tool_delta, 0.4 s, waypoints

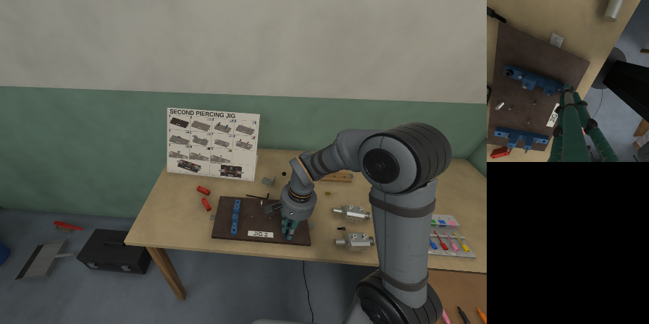R 157 664 394, -1 100 0, 87 1 -49, 18. Base. Camera 712, 0 66 75, 100 0 0

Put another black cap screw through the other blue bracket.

R507509460500500494500 B500500500
